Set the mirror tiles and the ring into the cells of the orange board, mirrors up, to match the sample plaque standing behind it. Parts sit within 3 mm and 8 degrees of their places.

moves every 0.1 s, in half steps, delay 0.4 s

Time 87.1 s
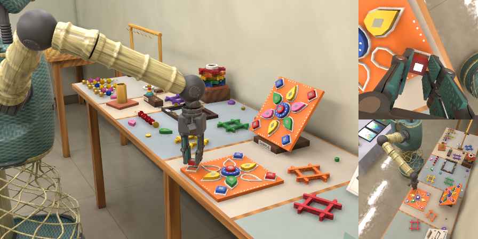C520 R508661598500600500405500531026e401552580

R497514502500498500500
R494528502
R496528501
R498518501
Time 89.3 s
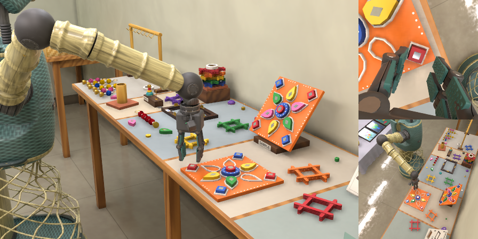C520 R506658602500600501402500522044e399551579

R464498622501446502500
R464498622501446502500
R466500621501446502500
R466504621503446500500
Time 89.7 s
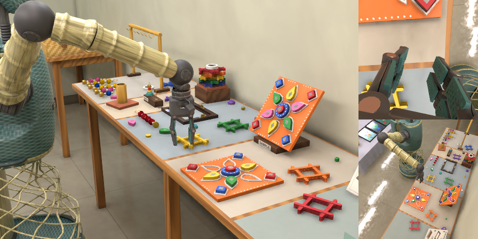C520 R499654627500600499401500484044e399546584

R464506622503448500500
R465508616501450502500
R469510608501452502500
R474516595503458500500
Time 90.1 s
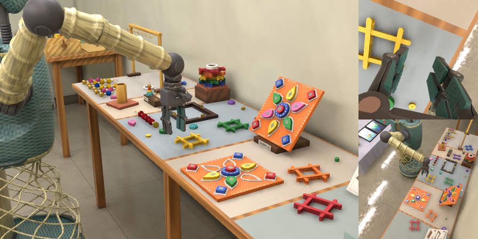C520 R491654653500600499416499446044e404543591

R479524576503464500500
R484528552503474500500
R492526529503484500500
R498518511503490500500
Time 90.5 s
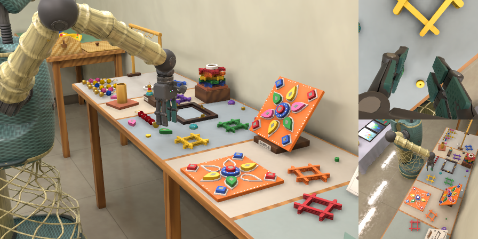C520 R483655678500600499443499418044e412542601

R500508503
R500500500500500500500
hold
hold
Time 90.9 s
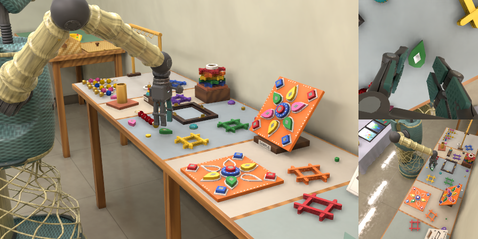C520 R480661690500600499461500408044e419543607

hold
hold
R500502500
hold
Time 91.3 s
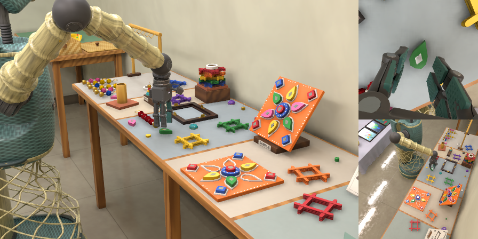C520 R480661690500600500463500407044e419544607

hold
hold
R498516501500504500500
R498532501500508500500
R498534501
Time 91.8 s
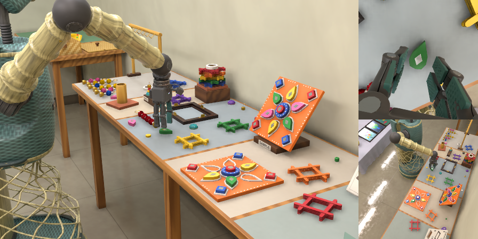C520 R480662690500600500463500407044e419544607

R498524501
hold
R498502501
hold
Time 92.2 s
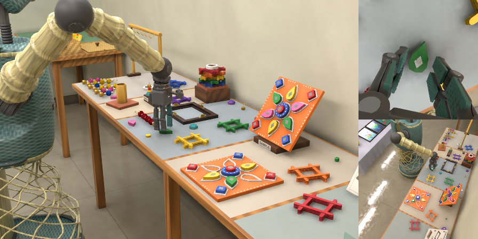C520 R480666690500600500459500409044e421545608

R500500500
R500500500500500500481
hold
hold
hold
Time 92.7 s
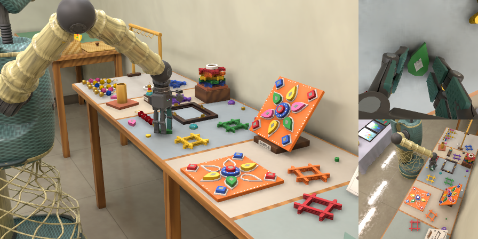C520 R480669690500600500459500409044e422546608

R500496500
R501480502500500500493
R503460498500496500500
R513446480500480500500
R528444457500464500500
